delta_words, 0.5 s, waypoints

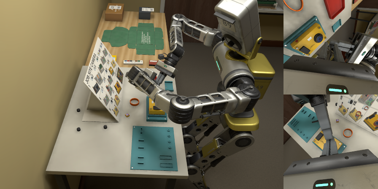R 110 799 972, -48 71 -52, -74 0 67, 2. L 94 785 953, 47 71 53, 48 -71 52, 20. Base. Camera 942, 3 67 74, 100 -4 0

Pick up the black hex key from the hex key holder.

R right 0 close 2 L near 1 tipaway 0 close 20 B500500500
